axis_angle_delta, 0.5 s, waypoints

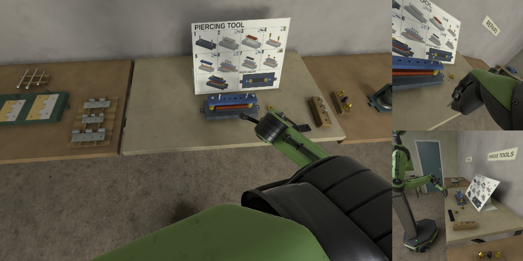R 367 -404 113, 13 -4 -99, 46 -88 10, 5, tips 15 36 124, 24 58 126, 7 54 126, -10 41 62. Base. Camera 113 -25 716, 48 -19 -86, -37 -93 0

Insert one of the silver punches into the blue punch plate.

position: 3.6 -1.3 3.3; rotation: -0.10 -0.16 0.98 31.2; gripper: 0.0; thumb: 0.0 0.4 -0.1; index: -0.1 -0.3 -0.1; middle: 0.0 -0.1 -0.1; ring: 0.0 0.0 0.1
